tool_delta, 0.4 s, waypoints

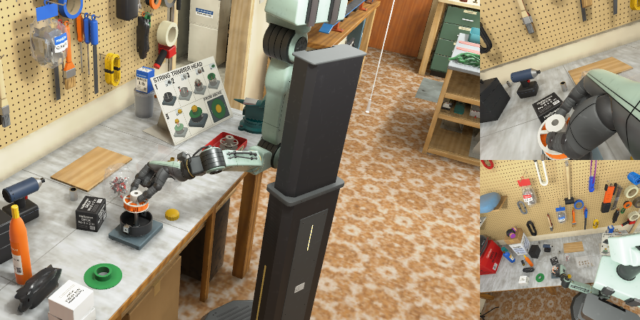R -224 971 1410, -61 64 -46, -60 0 80, 16, tips 20 32 148, 20 80 150, 8 54 76, -13 51 67. Base. Camera 1128, 5 50 86, 100 -10 0

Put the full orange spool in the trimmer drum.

R484498514500499498484t502517496i502483495m500499500r500500500 B500500500
